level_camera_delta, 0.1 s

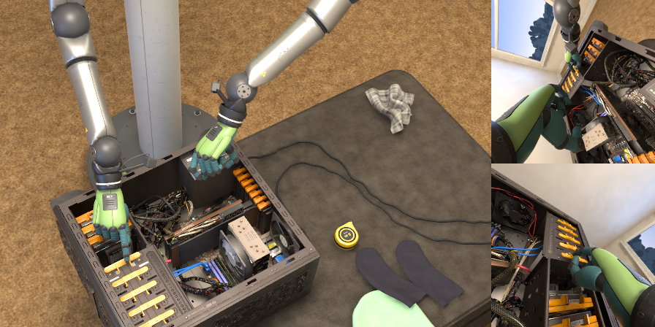R -219 1568 861, 3 98 -19, 12 -19 -97, 0, tips 33 78 95, 29 112 121, 5 40 64, -10 37 59, -22 38 55. L 11 1438 972, 24 90 -36, 84 -1 54, 32, tips 16 -14 108, 16 -79 109, 6 -43 74, -10 -40 66, -21 -39 59. Camera 2211, 4 82 57, 100 -5 0

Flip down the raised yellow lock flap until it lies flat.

R496505500501500500500t500500500i499496501m500500500r500500500l500500500 L500500500500500500501t500500500i500501500m500500500r500500500l500500500
